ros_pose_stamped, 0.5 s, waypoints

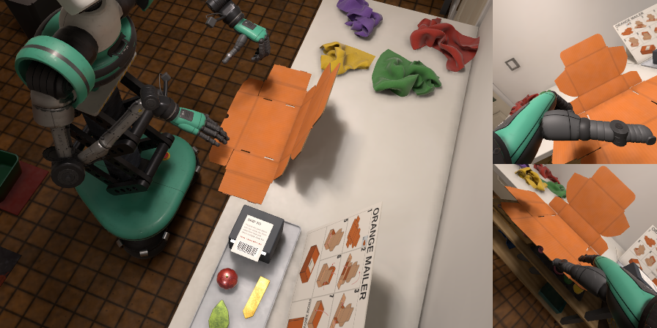R 384 -73 837, 10 3 -99, 97 22 11, 52, tips 77 63 101, 23 124 115, 4 136 117, -16 134 108, -37 118 91. L 486 188 941, 28 -26 -92, -96 2 -29, 40, tips 102 19 75, 20 -35 107, 6 -37 105, -10 -36 101, -20 -37 93. Base. Camera 819 -864 2073, -18 51 -84, 94 34 0
right_pose: {position: {x: 0.3841, y: -0.0731, z: 0.8366}, orientation: {x: 0.624, y: 0.780, z: 0.043, w: 0.032}}
right_gripper: {position: 0.0521}
right_thumb: {thumb_x: 0.0765, thumb_y: 0.0630, thumb_z: 0.1013}
right_index: {index_x: 0.0232, index_y: 0.1238, index_z: 0.1151}
right_middle: {middle_x: 0.0045, middle_y: 0.1363, middle_z: 0.1168}
right_ring: {ring_x: -0.0159, ring_y: 0.1337, ring_z: 0.1078}
right_little: {little_x: -0.0372, little_y: 0.1181, little_z: 0.0912}
left_pose: {position: {x: 0.4856, y: 0.1879, z: 0.9413}, orientation: {x: -0.673, y: 0.713, z: -0.195, w: 0.013}}
left_gripper: {position: 0.0395}
left_thumb: {thumb_x: 0.1022, thumb_y: 0.0186, thumb_z: 0.0754}
left_index: {index_x: 0.0198, index_y: -0.0347, index_z: 0.1068}
left_middle: {middle_x: 0.0057, middle_y: -0.0372, middle_z: 0.1049}
left_ring: {ring_x: -0.0099, ring_y: -0.0356, ring_z: 0.1013}
left_little: {little_x: -0.0205, little_y: -0.0373, little_z: 0.0934}
base: {forward: 0.0000, left: 0.0000, turn_left: 0.000}

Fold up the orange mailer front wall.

right_pose: {position: {x: 0.3842, y: -0.0731, z: 0.8364}, orientation: {x: 0.624, y: 0.780, z: 0.043, w: 0.032}}
right_gripper: {position: 0.0960}
right_thumb: {thumb_x: 0.0147, thumb_y: -0.0121, thumb_z: 0.1232}
right_index: {index_x: 0.0210, index_y: 0.1063, index_z: 0.1247}
right_middle: {middle_x: 0.0045, middle_y: 0.1060, middle_z: 0.1249}
right_ring: {ring_x: -0.0126, ring_y: 0.1070, ring_z: 0.1217}
right_little: {little_x: -0.0280, little_y: 0.1041, little_z: 0.1022}
left_pose: {position: {x: 0.4858, y: 0.1879, z: 0.9410}, orientation: {x: -0.673, y: 0.713, z: -0.195, w: 0.013}}
left_gripper: {position: 0.0394}
left_thumb: {thumb_x: 0.1021, thumb_y: 0.0186, thumb_z: 0.0754}
left_index: {index_x: 0.0198, index_y: -0.0343, index_z: 0.1070}
left_ring: {ring_x: -0.0093, ring_y: -0.0358, ring_z: 0.1011}
left_little: {little_x: -0.0192, little_y: -0.0389, little_z: 0.0940}
